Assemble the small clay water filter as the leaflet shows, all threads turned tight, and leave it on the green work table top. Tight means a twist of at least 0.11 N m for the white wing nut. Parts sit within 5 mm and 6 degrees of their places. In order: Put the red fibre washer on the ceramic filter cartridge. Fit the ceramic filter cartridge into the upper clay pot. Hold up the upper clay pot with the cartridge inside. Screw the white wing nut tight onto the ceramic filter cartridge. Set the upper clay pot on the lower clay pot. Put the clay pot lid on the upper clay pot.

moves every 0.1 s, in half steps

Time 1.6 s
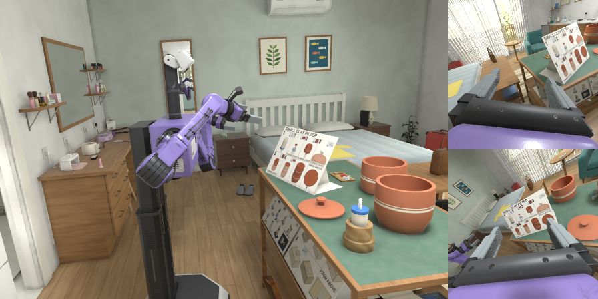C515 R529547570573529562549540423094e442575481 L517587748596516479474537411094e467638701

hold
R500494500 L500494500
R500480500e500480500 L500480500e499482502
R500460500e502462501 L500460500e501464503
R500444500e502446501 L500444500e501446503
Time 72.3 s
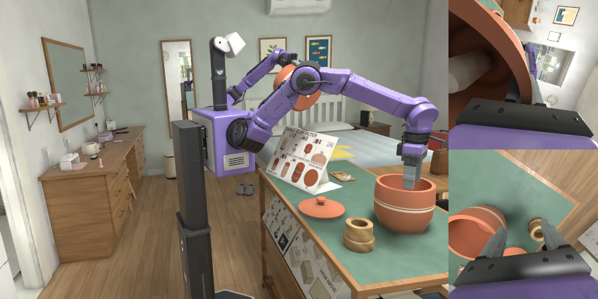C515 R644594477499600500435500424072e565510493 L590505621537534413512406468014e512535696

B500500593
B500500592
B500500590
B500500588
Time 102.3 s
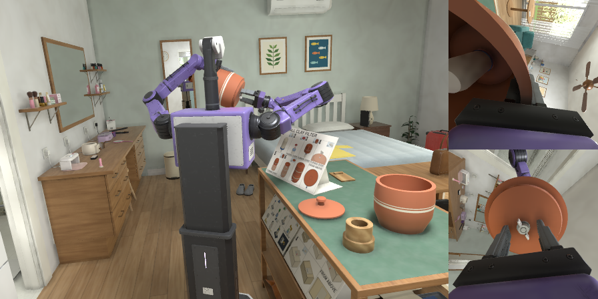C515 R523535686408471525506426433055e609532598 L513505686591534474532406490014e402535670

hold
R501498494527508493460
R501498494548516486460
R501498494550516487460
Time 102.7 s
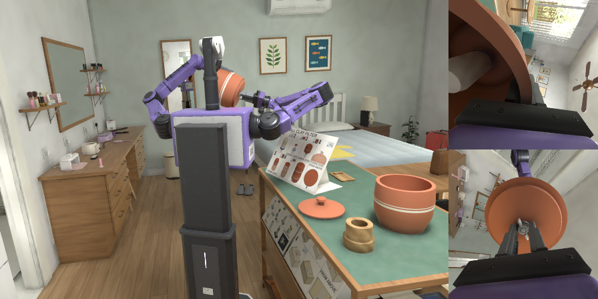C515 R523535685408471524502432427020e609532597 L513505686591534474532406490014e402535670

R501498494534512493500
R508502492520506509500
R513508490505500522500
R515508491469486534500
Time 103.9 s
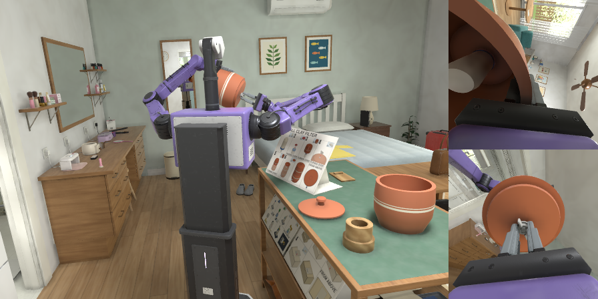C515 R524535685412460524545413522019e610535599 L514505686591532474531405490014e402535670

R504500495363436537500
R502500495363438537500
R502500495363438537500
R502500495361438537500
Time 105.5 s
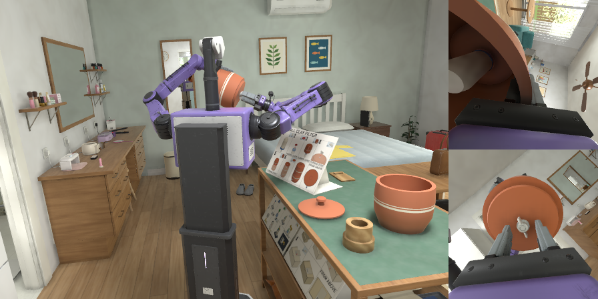C515 R525536685411461524499554584055e608532599 L513505686590534474532406490014e402535670

R486492498575530465500e492478494
R490492498608542458500
R493496497628548458500
R497496497636548460500
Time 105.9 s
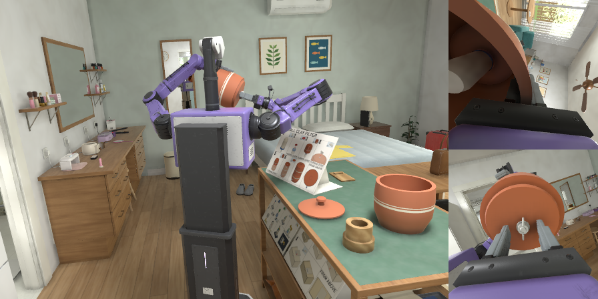C515 R523535685409468525522513597055e607529598 L513505686591534474532406490014e402535670

R498498495640548462500
R500498496640548462500e504508500
R500498496642550462500
R500498496642550462500
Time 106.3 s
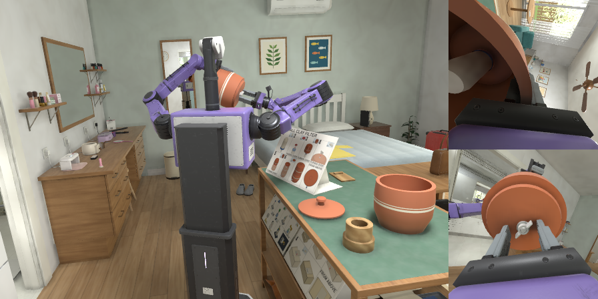C515 R523535686408468525539443573055e608531598 L514505686591534474532406490014e402535670

R498498495642550462500
R499498493642548462500
R498498495642548462500
R500498496642550461500e504510500
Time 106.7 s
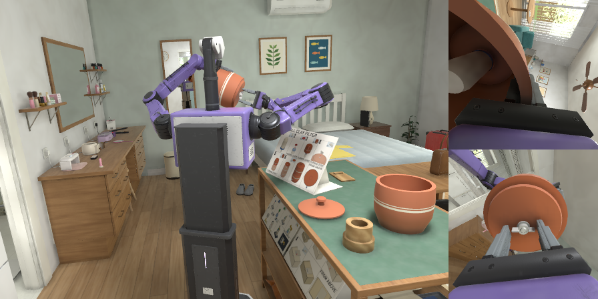C515 R523535685409468524534406506055e609533598 L513505686591534474532406490014e402535670

R500498496642550462500
R500498496642550462500
R498498495634546464500
R500498496600536472500
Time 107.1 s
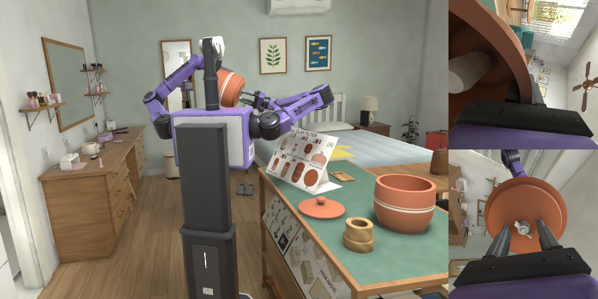C515 R523535685409468524510424436055e610535598 L513505686591534474532406490014e402535670

R500498496563522482500
hold
hold
R498496495
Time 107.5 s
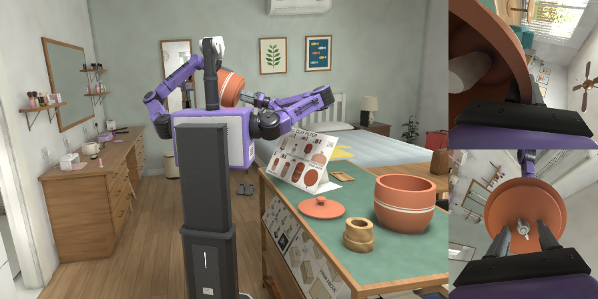C515 R523535685408468524497444417055e610536598 L514505686591534474532406490014e402535670

R498496495500500500500
R498496495503502499460
R498498495519508496460
R498498495537512490460
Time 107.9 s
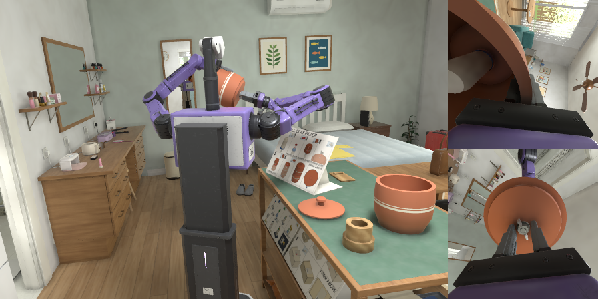C515 R523535685408468525496445416020e611536598 L513505686591534474532406490014e402535670

R498498495537512490480
R500498496527508494500
R508502492515506507500
R515506491503500519500
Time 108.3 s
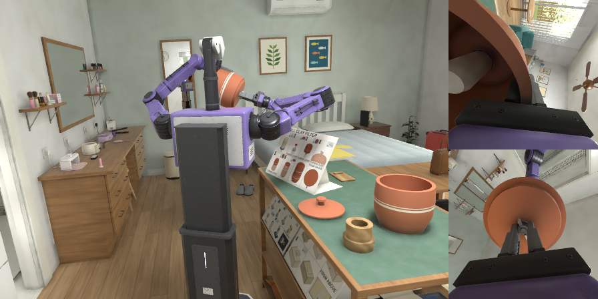C515 R523535685409467524490459409019e611537598 L513505686591534474532406490014e402535670

R515506491467486529500
R512504492426468533500
R507502494392452535500e497492501
R502502495374442536500
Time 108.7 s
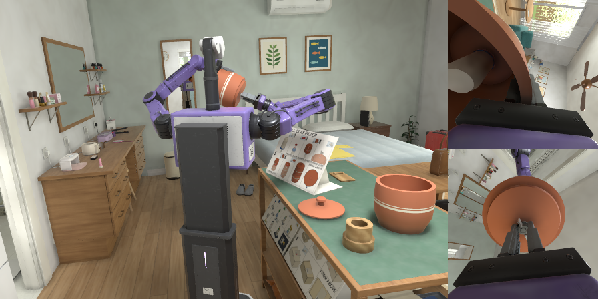C515 R525535685412460524507438422019e612540599 L514505686591532474531405490014e402535670

R501500494367438537500
R502500495365436538500
R504500495363436537500
R504500495363436537500
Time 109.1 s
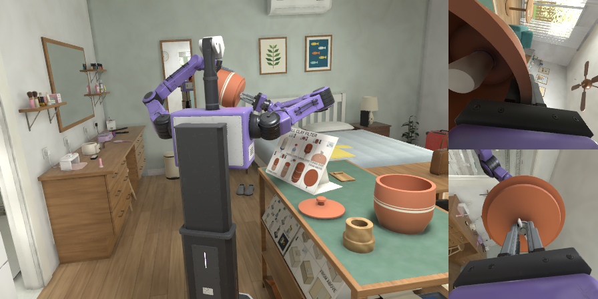C515 R524535685412460524537409484019e611538599 L514505686591532474531405490014e402535670

R504500495363438537500
R502500495363438537500
R502500495362438539500e496490500
R502500495362438539500
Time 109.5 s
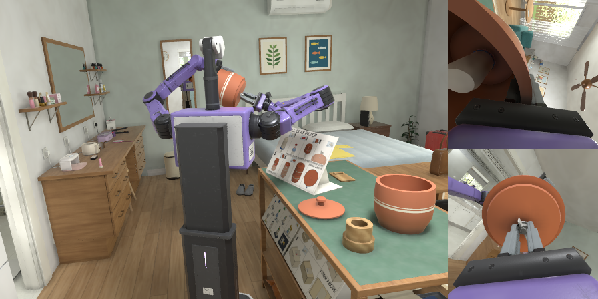C515 R524535685411460524546431556019e610536599 L514505686591532474531405490014e402535670

R504500495362438539500
R504500495363438537500
R504500495363438537500
R504500495368440535500e496490500
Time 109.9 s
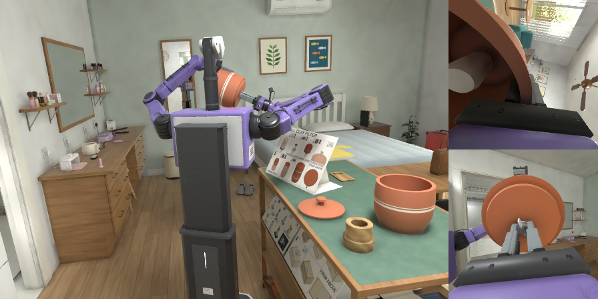C515 R524535685411460524528494596019e609535599 L514505686591532474531405490014e402535670

R502500495400454528500
hold
hold
R504500495
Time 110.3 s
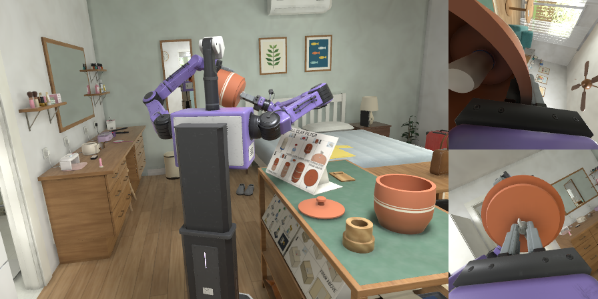C515 R524535685411460523508537593019e609534599 L514505686591532474531405490014e402535670

hold
R504500495497500501500
hold
hold
hold
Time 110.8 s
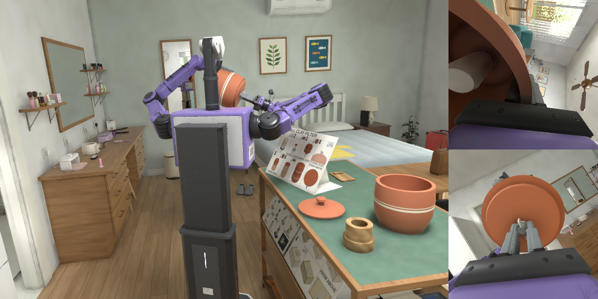C515 R524535685411460524507539592019e609534599 L514505686591532474531405490014e402535670

R500498496499500497536
R496496498504502491500
R492494499535516481500
R487492499575532470500
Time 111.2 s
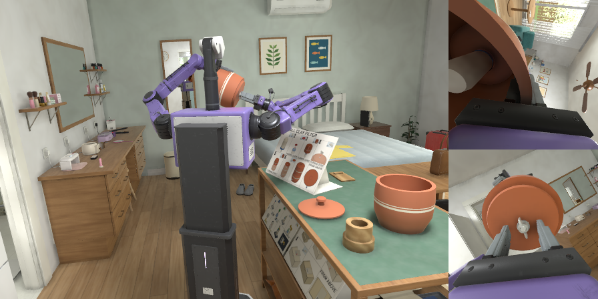C515 R524535685410463524512532594055e609533599 L513505686591534474532406490014e402535670

R488494497608546463500
R494494495629552461500e501500498
R498496495635554462500
R500498496638552461500
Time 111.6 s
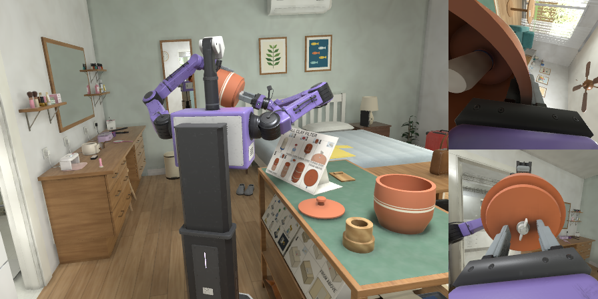C515 R523535685410465525536468587055e609533599 L513505686591534474532406490014e402535670

R500498496640552462500
R498498495640552462500
R498498495640554462500
R498498495639554463500e504512500
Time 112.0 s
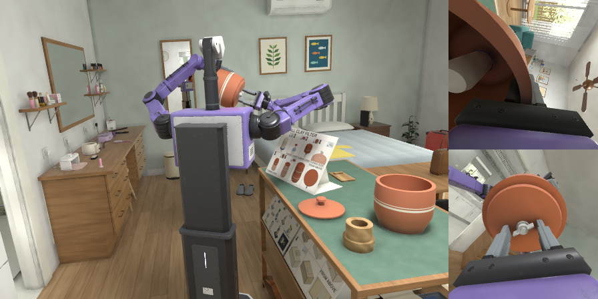C515 R523535686409465524541415533055e610535599 L513505686591534474532406490014e402535670

R500498496639554463500
R500498496639554463500
R500498496640554462500
R500498496640554462500
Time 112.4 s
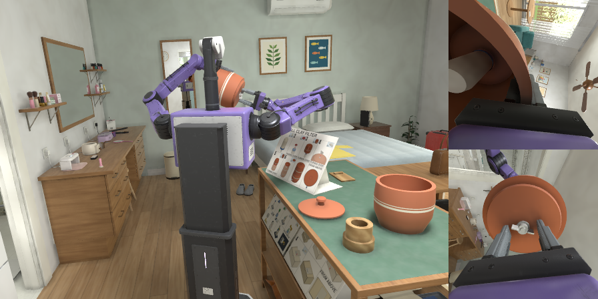C515 R523535686410465525523412459055e610537599 L513505686591534474532406490014e402535670

R498498495640554462500
R498498495633550463500
R498498495600538472500
R500498496562524484500
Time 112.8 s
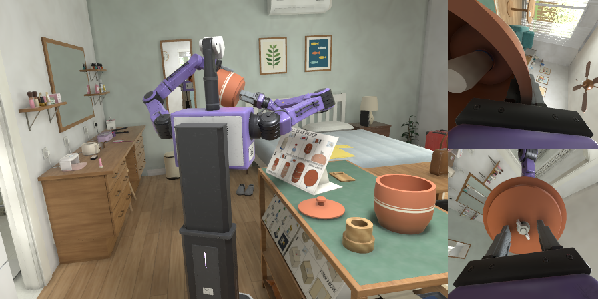C515 R523535686409465524494453412055e611539599 L513505686591534474532406490014e402535670

hold
hold
hold
hold
hold
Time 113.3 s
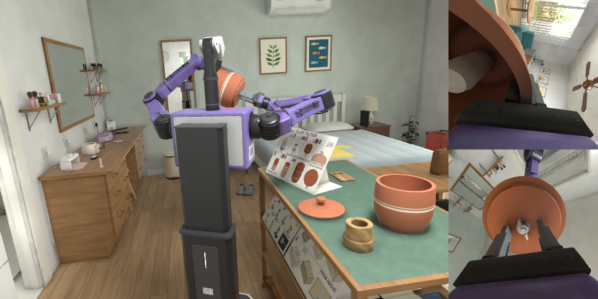C515 R523535686410465524491460409055e612540599 L513505686591534474532406490014e402535670

R498500495524508491460e498494499
R498500495544516485460
R498500495546518485462
R501500494
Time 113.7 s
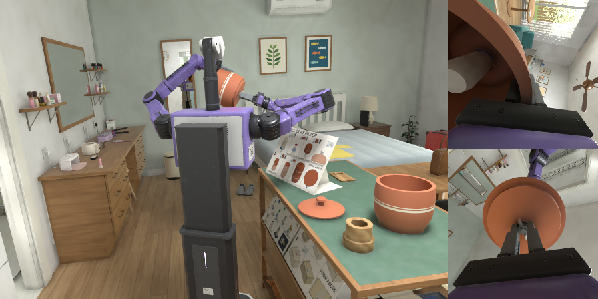C515 R523535685409466524484475405020e611540599 L513505686591534474532406490014e402535670

R508502492516506503500
R515506491503500512500
R515506491466484522500
R512506492426468528500
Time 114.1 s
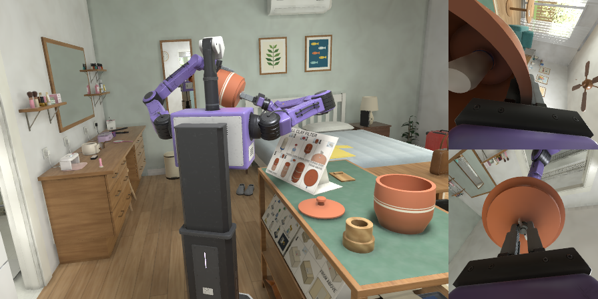C515 R524535685411461524484479404019e612542599 L514505686591533474531405490014e402535670

R507504494391452533500
R505502494373442533500
R502502495366438536500
R502502495364438536500e496484498
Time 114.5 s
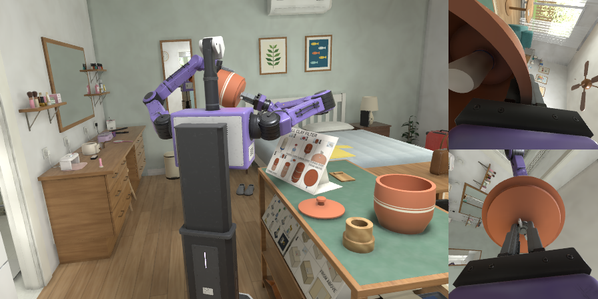C515 R524535685411460524513429431019e612541599 L514505686591532474531405490014e402536670

R502502495363438537500
R504502495363438537500
R504502495361438537500
R504502495361438537500
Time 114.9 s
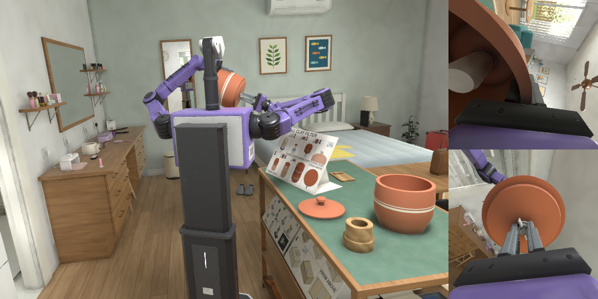C515 R524535685412460524541409499019e611539599 L514505686591532474531405490014e402535670

R502500495361438537500
R502500495363438537500e494484499
R502502495363438537500
R504502495363436537500
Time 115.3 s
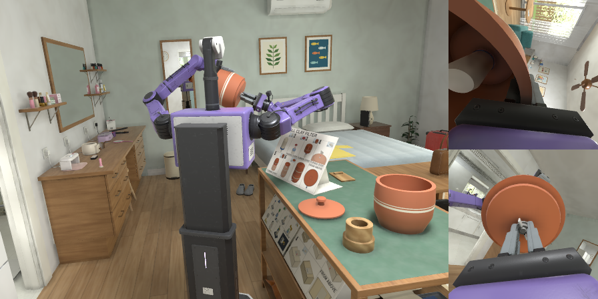C515 R524535685412460524545442568019e610537599 L514505686591532474531405490014e402535670

R504502495361436537500
R504500495368440535500
R505500494401456526500
R505500494438472516500
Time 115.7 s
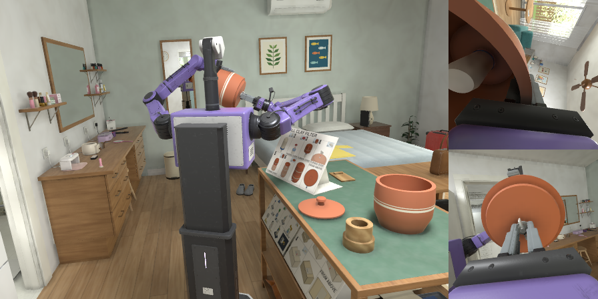C515 R524535685411460524524505597019e610535599 L514505686591532474531405490014e402535670

hold
hold
R504502495
hold
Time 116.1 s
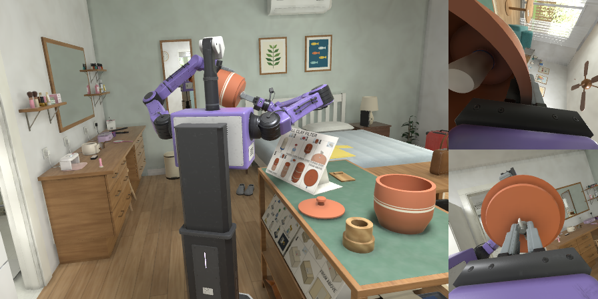C515 R524535685411460524518518597019e610535599 L514505686591532474530405490014e402536670

R502502495500500500536
R500500496499500497500
R493496497505502494500
R486492498538516484500
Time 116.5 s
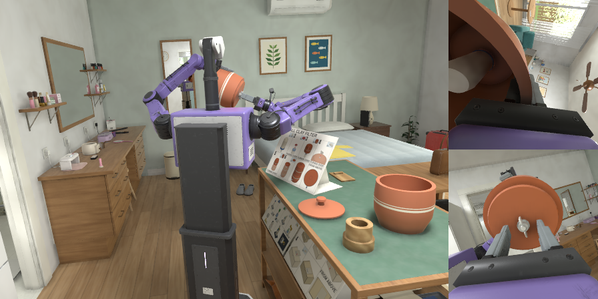C515 R524536685411461524518518597055e610535599 L513505686590534474532406490014e402535670

R486492498577532475500e496494505
R490494498610546468500e499498502
R495496498627554465500e502504501
R497498497634556464500
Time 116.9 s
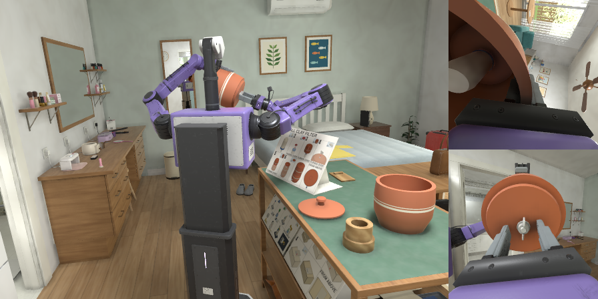C515 R523535685410463524535472589055e609534599 L513505686591534474532406490014e402535670

R500498496637558463500
R498498495637556463500
R500498496637558463500
R498496495639556463500e502506501
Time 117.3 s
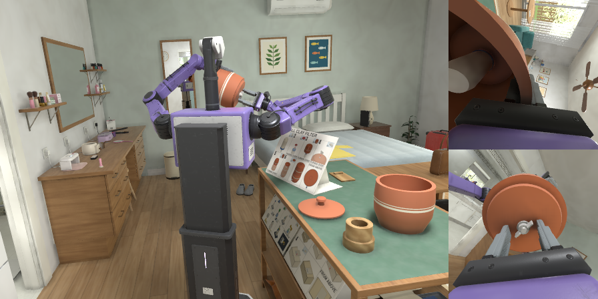C515 R523535685410463524544418537055e610537599 L513505686591534474532406490014e402535670

R500498496639558463500
R498498495640556462500
R498498495640558462500
R498498495638558461500
